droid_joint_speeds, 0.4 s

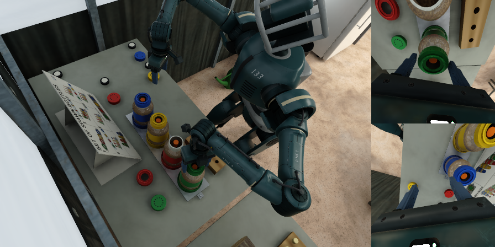R joints 117 33 -102 100 113 -90 104, 436 -118 241, -1 -1 -100, 63 78 -1, 76. L joints 101 61 -92 118 94 -101 149, 395 276 174, 0 13 -99, -100 -4 0, 76. Torso joints 351. Base. Camera 616 550 996, -24 -47 -85, -95 28 12

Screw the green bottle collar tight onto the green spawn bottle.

[0.00, 0.00, 0.00, 0.00, 0.00, 0.00, 0.00, 0.30, -0.06, 0.15, 0.08, -0.02, 0.13, 0.18, 0.32, 0.55, 0.000, 0.000, 0.000, 0.000]
